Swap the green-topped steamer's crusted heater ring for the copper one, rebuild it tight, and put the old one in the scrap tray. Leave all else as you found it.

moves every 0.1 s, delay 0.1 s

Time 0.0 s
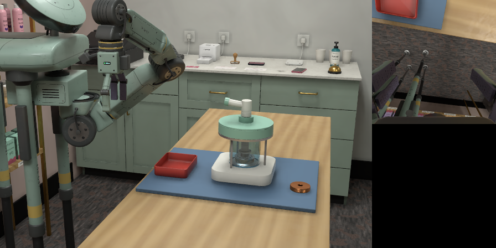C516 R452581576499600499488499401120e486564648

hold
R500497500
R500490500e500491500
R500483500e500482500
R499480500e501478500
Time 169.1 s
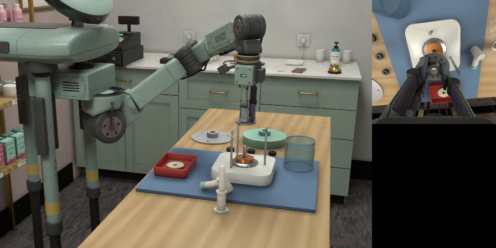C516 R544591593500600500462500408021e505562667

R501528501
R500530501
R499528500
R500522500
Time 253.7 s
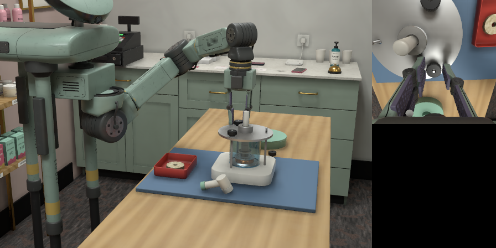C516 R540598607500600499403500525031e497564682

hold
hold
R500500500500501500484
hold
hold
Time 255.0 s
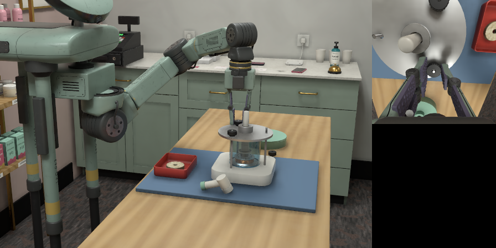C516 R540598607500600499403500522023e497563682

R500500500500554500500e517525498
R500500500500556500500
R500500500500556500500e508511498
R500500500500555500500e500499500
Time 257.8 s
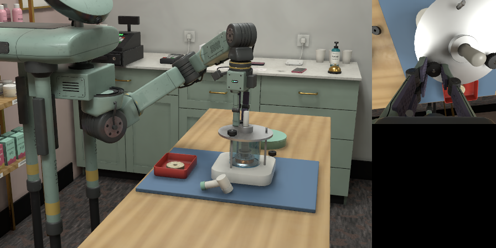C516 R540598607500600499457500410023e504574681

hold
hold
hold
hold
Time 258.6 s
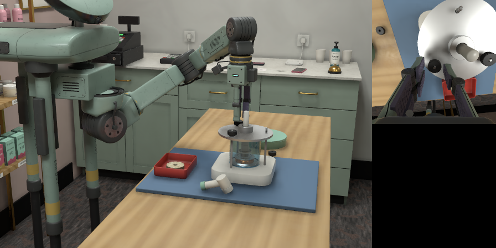C516 R541593607501600499460500408034e503572680

R522493523500461501500
R527506528500453500500
R530517531500449500500e487494512
R530524531500448499500
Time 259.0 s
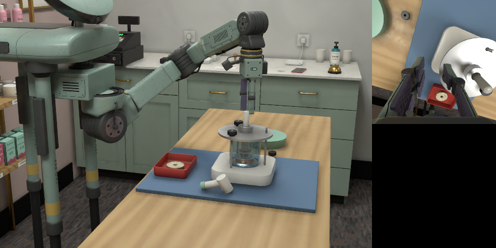C516 R550592617500600500519500402034e499567682

R528530529500451499500
R527535528500453499500
R525538526500455500500
R523539524500459500500
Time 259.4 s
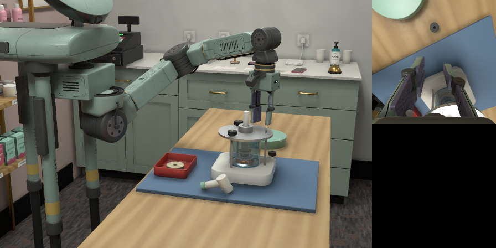C516 R562605630500600500579500439034e496568686

R521541522500462499500
R520541520500465499500
R515534516500473499500
R511527512500480499500
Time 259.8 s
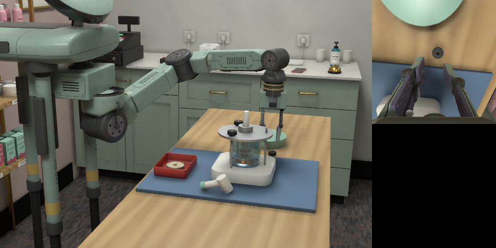C516 R571622639500600500599500488034e497573689

R505514506500489499500
R502504502
hold
hold
R500509499
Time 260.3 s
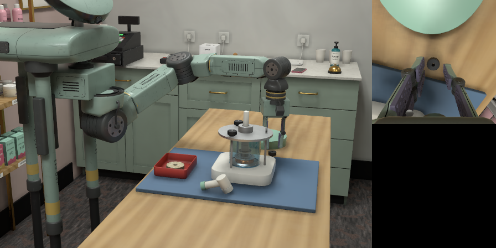C516 R573628642500600500600500502034e497575690

R499517499501501501500
R499517500
R500512500
R500506500
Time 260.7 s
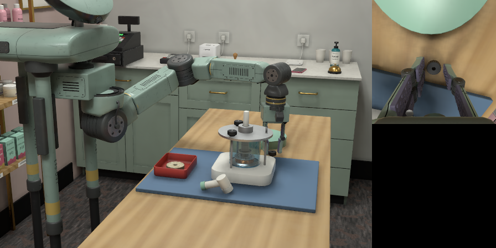C516 R573633641500600501600500501034e498577691

hold
hold
R500500500500500500481
hold
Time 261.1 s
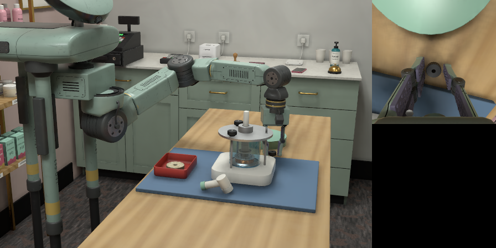C516 R573634641500600501600500501034e498578691

hold
hold
hold
hold
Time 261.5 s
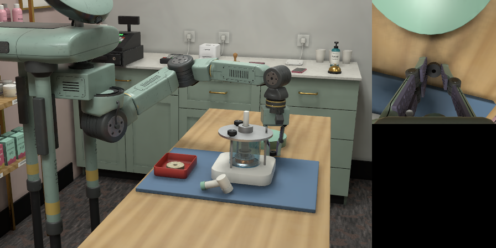C516 R573635641500600501600500501024e498578691

hold
hold
hold
hold
R500486499500499500500
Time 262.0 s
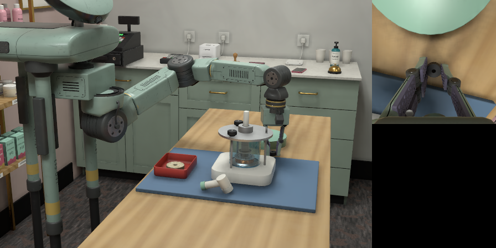C516 R573635641500600501600500501023e498578691

R499471497500495500500
R497458490500483500500e500486491
R495454482500470500500e502483486
R493452474500457500500e505483482
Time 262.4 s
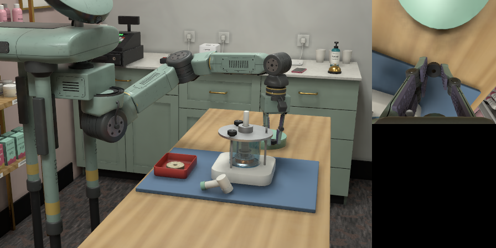C516 R572621639500600500598500518023e498574689

R491455469501449500500e504480479
R490461466500445500500e504480478
R490466466500444500500e504482478
R490473468500444500500e504486479
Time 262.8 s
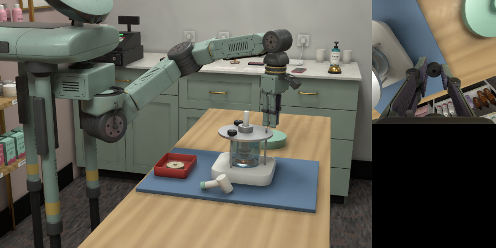C516 R568603625500600500560500580023e500566680

R490477468500444500500e505488479
R490481468500445500500e506492480
R491484468500445499500e506492480
R491489468500445499500e504492482
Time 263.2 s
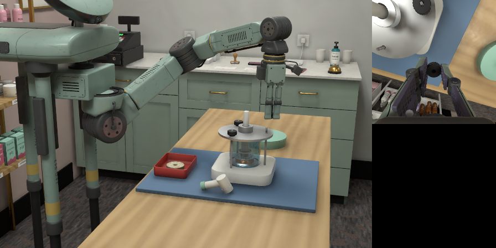C516 R564594612499600500483500599023e502560671

R490492467500444500500e506494481
R490495466500442500500e507498481
R491499467500444500500e508501482
R491502470499449500500e507501485
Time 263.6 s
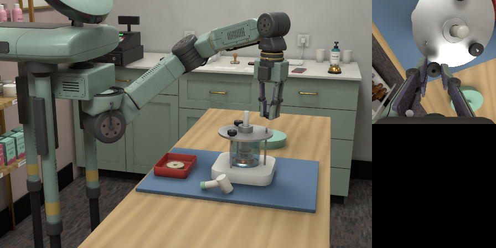C516 R560591597500600500416500554023e504558663

R492504476499458500500e505500489
R496504486500474500500e503501493
hold
hold
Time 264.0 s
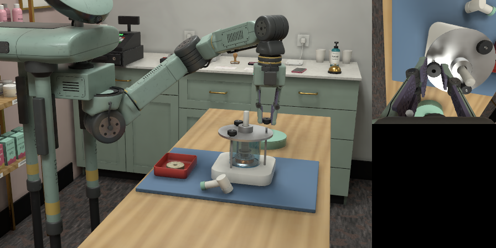C516 R558592589500600500400500506023e506558658

hold
R499504500500499499500
R499508500e504508505
R500510500e507513505
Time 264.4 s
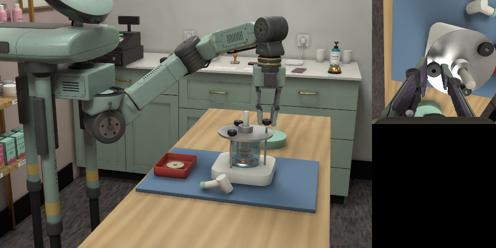C516 R558593589501600500400501505023e506558658

R501510500e507513504
R500510500
R500509500
hold
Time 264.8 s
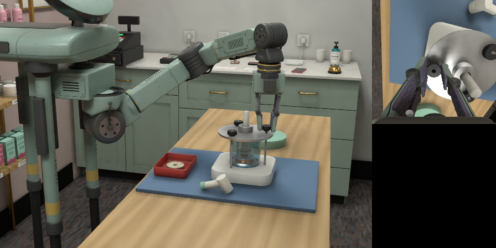C516 R558597589501600500400501505023e509563660

hold
hold
R500501500500523500500
R500501500500547501500
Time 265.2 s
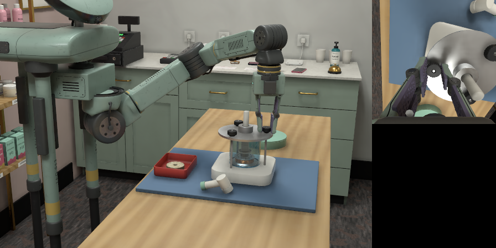C516 R558598589501600500400501508023e509563660

R500501500500557501500
R500501500500557500500
R500501500500557501500
R500500500500558501500
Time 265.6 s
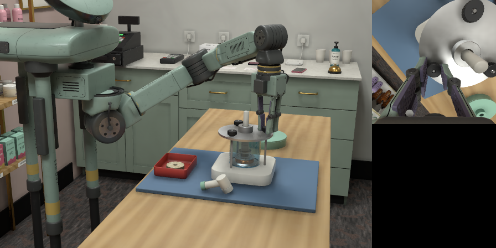C516 R558598589500600499438501578023e512569660

R500500500500557500500
R500500500501557500500e503505498
R500500500501557501500
R499500500501557500500e502503498
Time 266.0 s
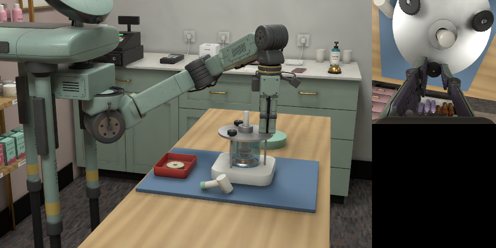C516 R558598589500600499517501599023e515573660

R499500500501557500500e499497499
R499500500501557500500
R499500500501556500500e500498499
R499500500501557500500e499497499
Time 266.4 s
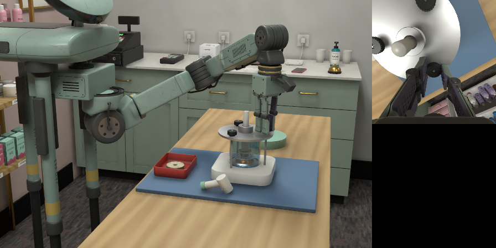C516 R558598589500600500585500553023e515574659

R499500500501556500500
R499500500501557500500e499498499
R499499500501557500500
R499499501501557500500e500500500
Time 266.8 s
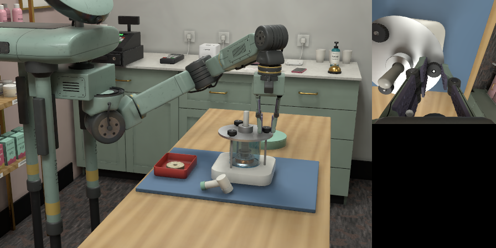C516 R558598589500600500596500473023e515573659

R499499501501557501500e498496501
R499499501501557501500
R499499500501558501500e500499499
R500499500501557501500e499498499
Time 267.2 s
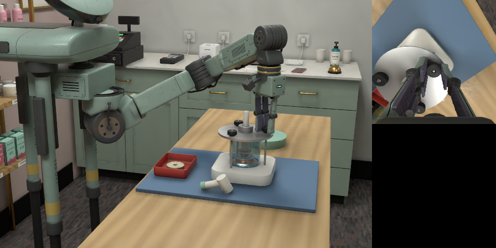C516 R558598589501600500544500410023e515573659

R500499501501557500500
R500499501501553500510e498497501
R500499501501535500508
hold
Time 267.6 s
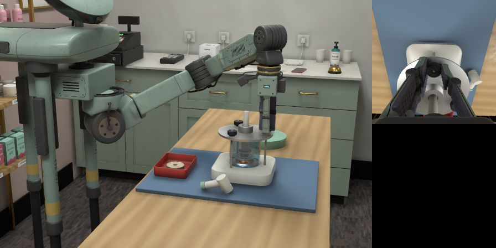C516 R558598589501600500468500405026e515573660

hold
R500500499500496500500
R500500499500477500500e496492500
R500500500500456500500
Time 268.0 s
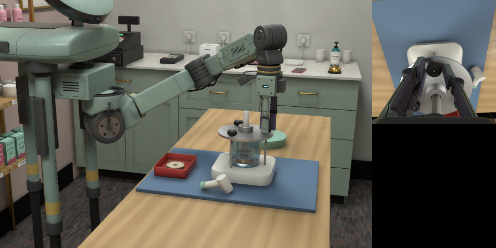C516 R558598589501600500470500405031e514573660

R500500500500445500500
R500500500499444500500
R500500500499442499500
R500500501500443500500
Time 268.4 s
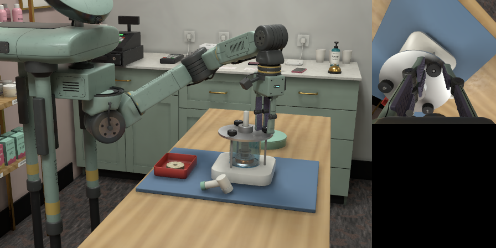C516 R558598589500600500547500412031e512567660

R500500500500444500500e497495499
R501500500500443500500
R501500500500443500500e500501500
R500499501500442499500
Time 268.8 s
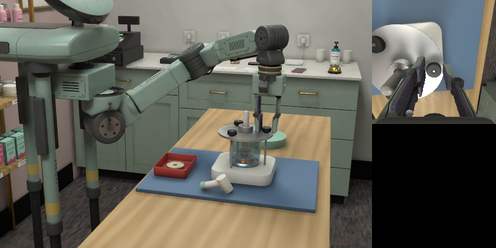C516 R558598589500600501597501475031e509564659

R500500500500443499500e502503501
R500500500500443499500
R500501500499444500500e502504501
R500500501500442500500e500501501
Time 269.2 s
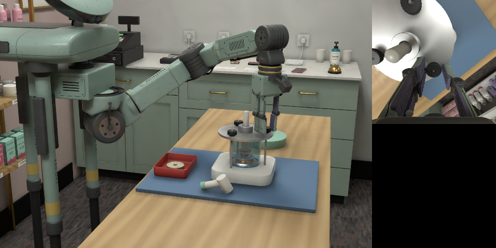C516 R558598589500600501583500555031e510564660

R500500500500443500500e502504501
R499499500500444500500
R499500500500443500500e499500501
R500500500500442499500e499500501
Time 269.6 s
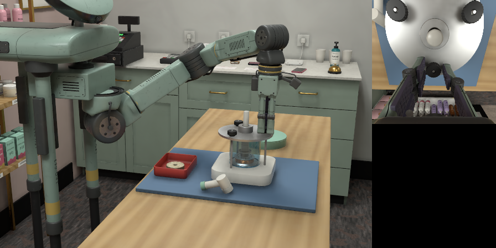C516 R558598589499600500514500599031e510564660

R500500499500443499500e501502501
R500500500500443500500e499499501
R500500500500443500500e500501501
R500500500500443500500e499500501
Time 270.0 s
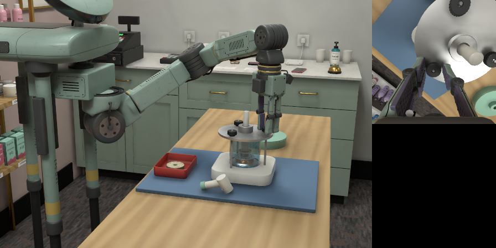C516 R558598589500600500436500577031e509564660

R500500499500444500500e500501501
R500500500500448499500e500501501
R500500500500466499500
R500500500500488500500
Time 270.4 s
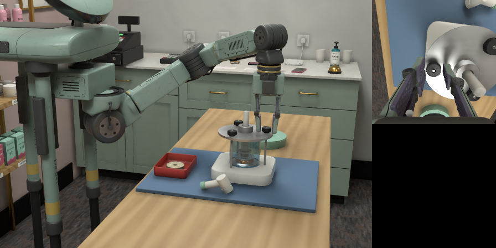C516 R558598589501600500400501510031e510564660

hold
hold
R500500500500500500484
hold
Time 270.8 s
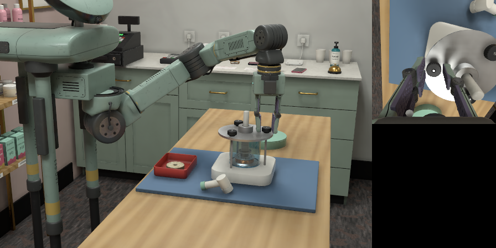C516 R558598589501600500400501506031e509564660

hold
hold
hold
hold
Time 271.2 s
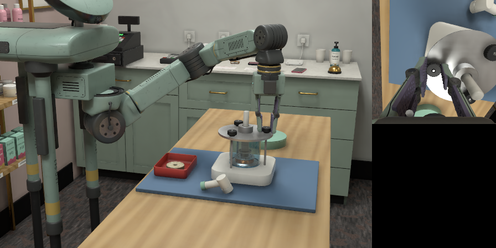C516 R558598589501600500400501505024e509564660

hold
hold
R500500500500513500500
R500500500500535500500
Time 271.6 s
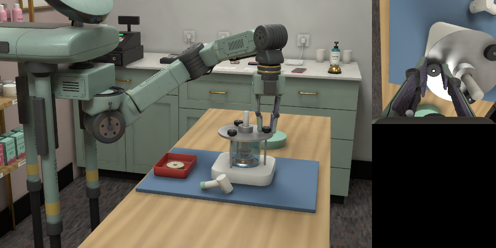C516 R558598589501600500400501507023e509564660

R500500500500550500500
R500500500500557500500
R500500500500556501500
R500500500500556501500
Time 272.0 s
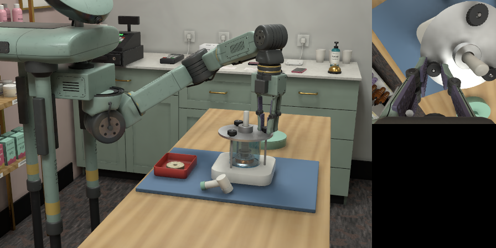C516 R558598589500600499430501572023e512568660

R499500500500558501500e509516497
R499500500501557501500e504507498
R499500500501556501500e501501498
R499500500501557500500
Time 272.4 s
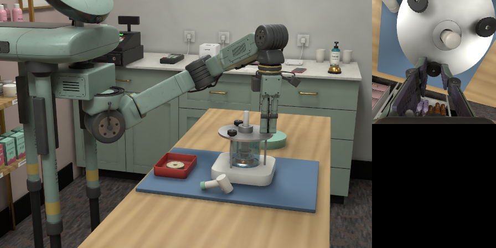C516 R558598589500600499506501600023e515573660

R499500501501557500500e499498499
R499500501501557501500
R499500501501558500500e500499499
R499500501501557500500e499496500
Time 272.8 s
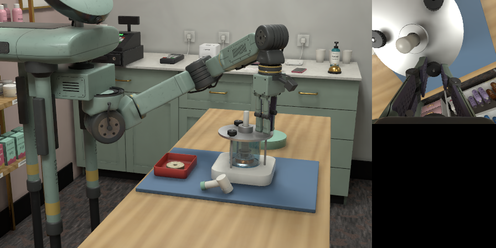C516 R558598589500600499579501561023e515574659

R499500501501556500500
R500500501501557500500e499498500
R500500501501557500500e498497500
R500500501501557500500
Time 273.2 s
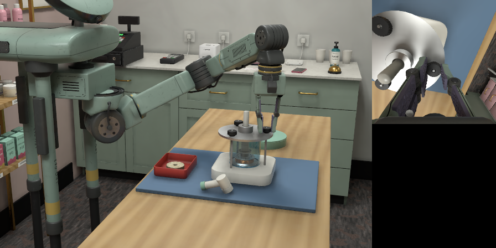C516 R558598588500600500599500483023e515573659

R500500501501557500500e499498500
R500501501501557500500
R500501501501557500500e500499500
R500501501501557500500e498497501
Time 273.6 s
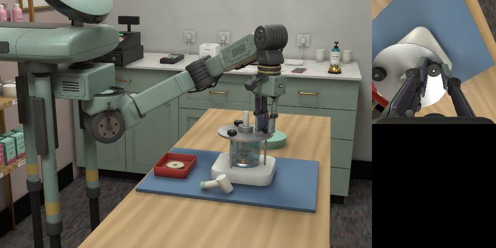C516 R558598588501600500553500415023e515574659

R500501501501557500500
R500501501501557500500e499499501
R500501501501545500510e498495501
R501501501501523500507
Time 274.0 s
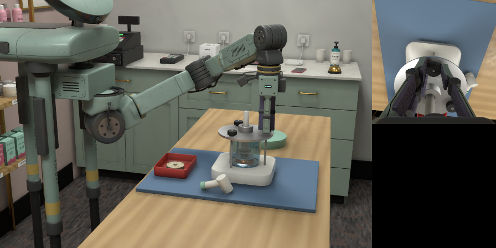C516 R558598589501600499475500403023e515574660

hold
hold
hold
hold
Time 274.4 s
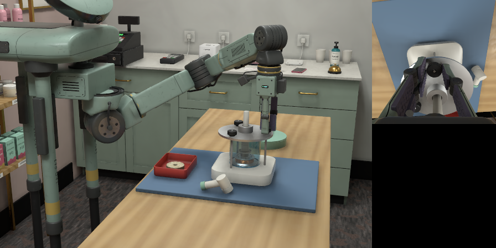C516 R558598589501600500464500407031e514573660

R499499499500487500500
R500499499500465500500
R500500500500450500500
R500500500500445500500
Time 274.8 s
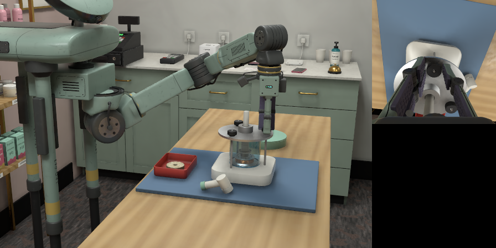C516 R558598589501600500496500400031e514571660

R500500500500442499500
R500500500500443499500e490483501
R500500501500443500500e493488500
R500500501499443500500e498497500
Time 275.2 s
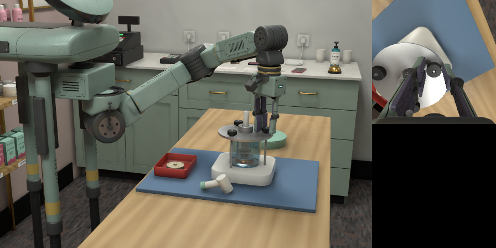C516 R558598589501600501572500430031e510565660

R501500500499444500500
R500500500500442500500e500500500
R500499500500444499500e500500500
R500500500500443499500e502503501
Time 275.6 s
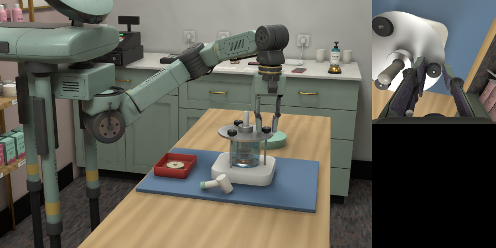C516 R558598589500600500600500506031e510564660

R500500500500442500500
R500500500500442500500e501502500
R500500500500444500500e500502501
R500501500500443500500e502504501
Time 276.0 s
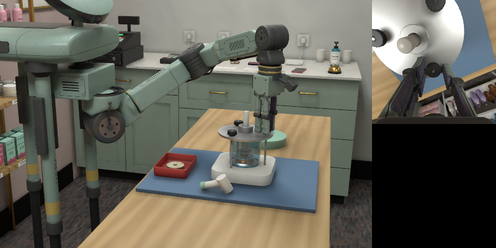C516 R558598589500600500562500578031e510564660

R500500500500443499500
R499500500500442499500e499500502
R499500500500442500500e499500501
R500500500499443500500e501503501
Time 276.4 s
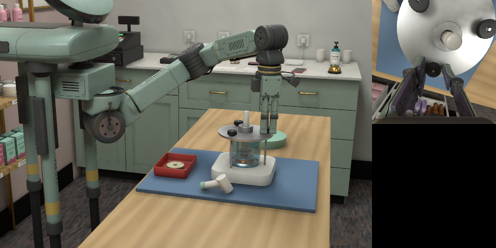C516 R558598589500600500483500599031e509564660

R500500500500443500500e499499501
R500500500500443500500e501502501
R500500500500442500500e500499500
R500500500500443500500e498498500
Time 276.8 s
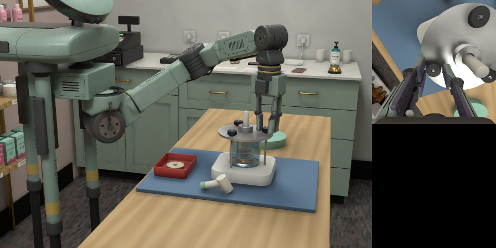C516 R558598589500600499416500554031e509564661

R500500500500455499500e501502500
R500500500500478499500
R500500500500494500500
R500500500
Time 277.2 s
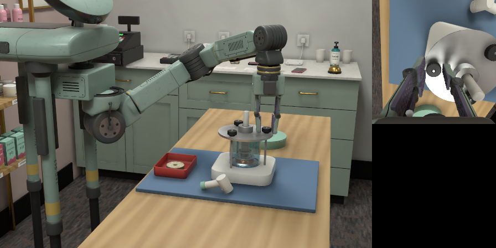C516 R558598589501600499400501505031e510565661

hold
R500500500500501500484
hold
hold
hold
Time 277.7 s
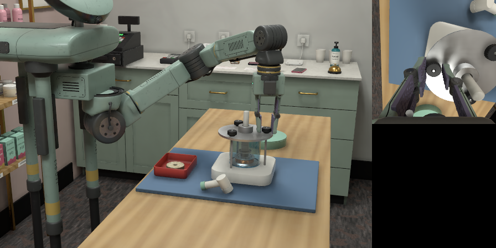C516 R558598589501600500400501506025e510565661

hold
hold
hold
hold
